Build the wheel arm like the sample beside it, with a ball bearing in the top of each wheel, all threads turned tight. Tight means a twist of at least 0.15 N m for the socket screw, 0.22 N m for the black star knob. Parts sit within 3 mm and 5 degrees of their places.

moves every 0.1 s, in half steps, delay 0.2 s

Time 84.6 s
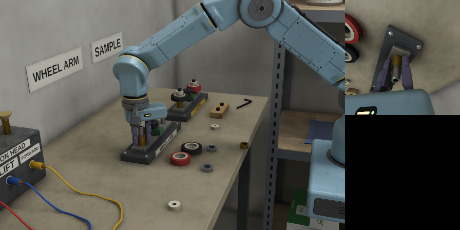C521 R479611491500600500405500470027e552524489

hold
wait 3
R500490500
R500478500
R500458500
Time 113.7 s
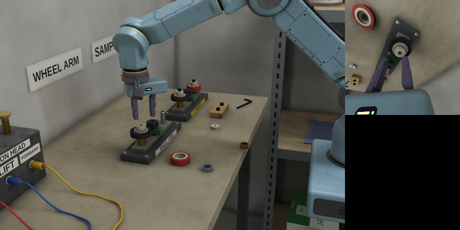C521 R481595494500600500408500462034e558517490

R577510586500430500500
R582514588502426499500
R583518590502426499500
R583524590500426500500
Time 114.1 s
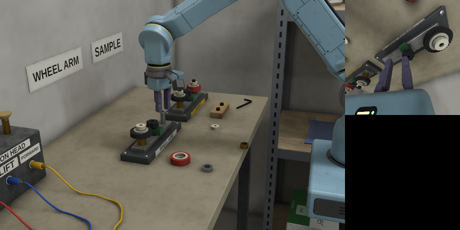C521 R499597513500600500441500419021e570506504

R581526591500424500500
R581528591502424499500
R584528591502424499500
R584526591502424499500
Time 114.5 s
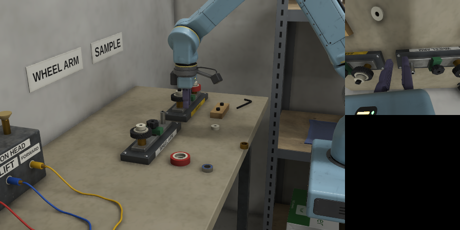C521 R517603533500600500495500400021e580501517

R580526589502428499500
R571524578502436499500
R557518562500448500500
R541512543500462500500
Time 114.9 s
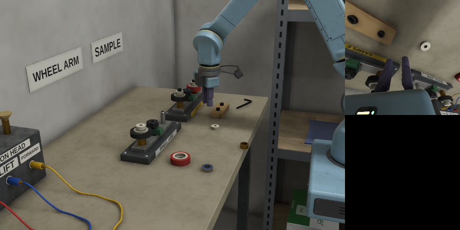C521 R534608552500600500546500411021e588500529

R526508528500476500500
R509504511
hold
R500500500502500499500
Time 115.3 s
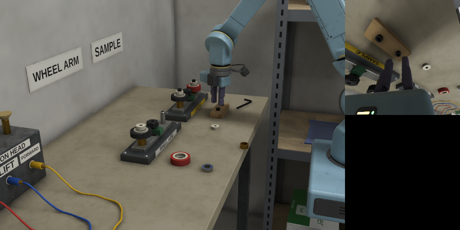C521 R541610558500600500563500423021e592500534

hold
hold
hold
hold
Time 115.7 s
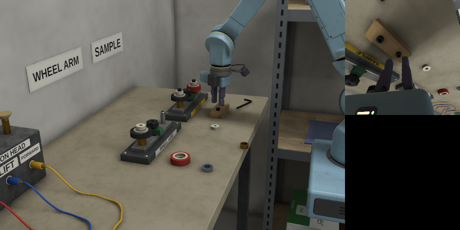C521 R541610558500600501563501423021e591500533

R501508502
R502518504497500499500
R500518504
R499514503
R500510500
R500506500
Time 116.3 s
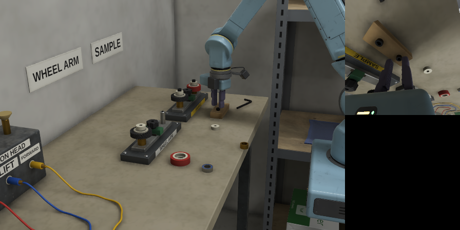C521 R541613559500600500563499423021e590501535

R498502501
R497502503
R497500503501500502479
hold
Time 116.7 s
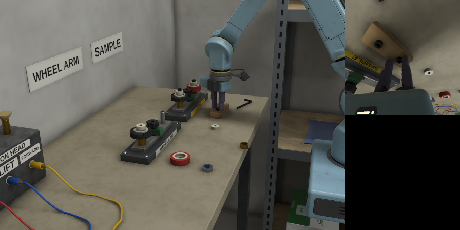C521 R541614559500600500563499423021e589502536

hold
hold
hold
hold
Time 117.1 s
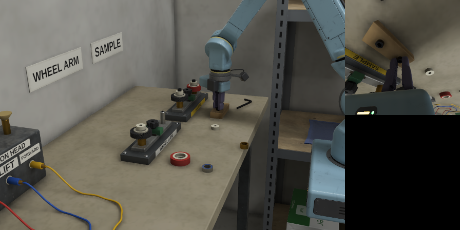C521 R540614559500600500563500423011e589502536

hold
hold
R500490500
R500478500
R502458499
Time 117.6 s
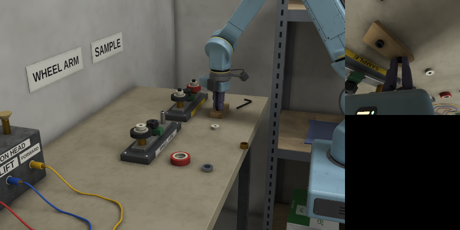C521 R540614559500600500563500423011e589501536

R499442498499498498500
R493424490499492498500
R483420482500486500500
R468432464500472500500
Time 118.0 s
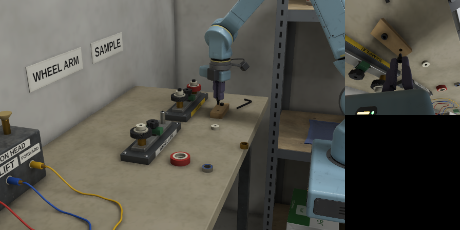C521 R540604559500600500564500423011e594498533

R454452446500456500500
R439472429500444500500
R429486416500434500500
R422498412500430500500
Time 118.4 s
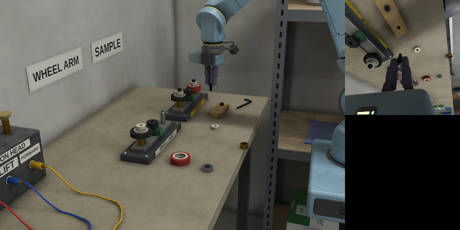C521 R530590547500600500585500448011e596495526

R422500410500430500500
R422500410500430500500
R422500410500430500500
R422500412500430500500
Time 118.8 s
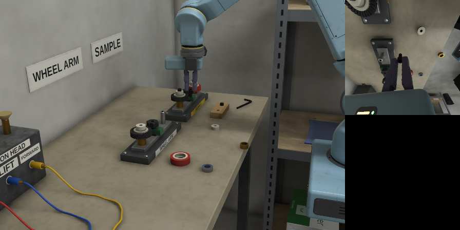C521 R515589530500600500600500492011e588498525

R422500412500428500500
R424502411500428500500
R428502414498432501500
R435502424498440501500
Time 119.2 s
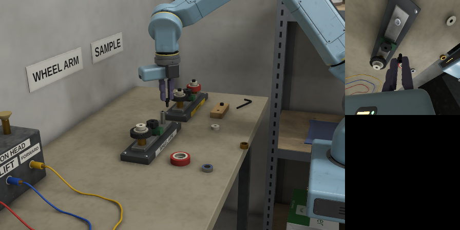C521 R496589509501600500586499551011e570508523

R446504439501452502500
R463510458501466502500
R479514474500480500500
R491510489
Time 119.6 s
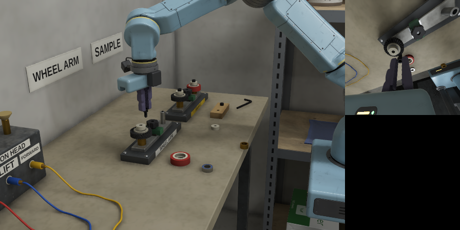C521 R484591495500600500562500579011e559517518

R497504497500498500500
hold
hold
hold
hold
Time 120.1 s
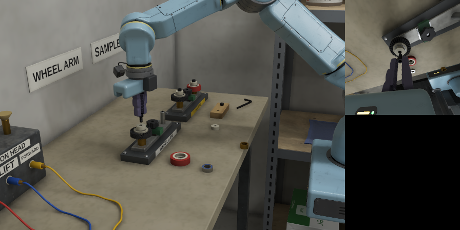C521 R483592493500600500558500581011e558519517

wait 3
R500504500
R497506499
R497510499
R500512500
R500512500
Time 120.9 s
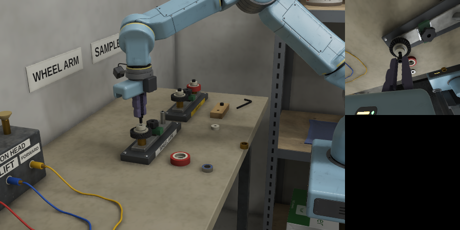C521 R483593493500600500558500581011e557519517

R500512500
R500508500
hold
hold
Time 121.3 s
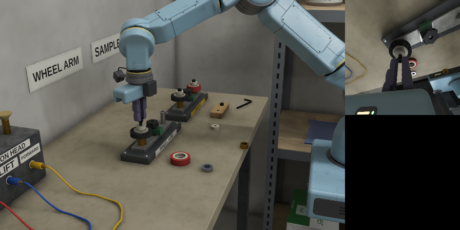C521 R483596493500600500558500581011e556520517

R500506500
R500510500500508500500
R502508499498544501500
R503502497498582501500
R503502497500600500500
